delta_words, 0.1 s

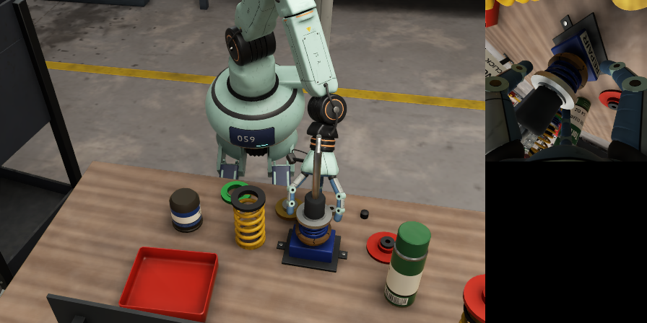R 137 973 941, -13 83 -54, 94 28 21, 114, tips 0 -64 147, 56 32 147, -56 33 147. Base. Camera 1097, -3 65 76, 100 4 0

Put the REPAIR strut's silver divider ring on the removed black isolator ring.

R right 1 near 1 close 20t500511500i490494500m510494500 B500500500
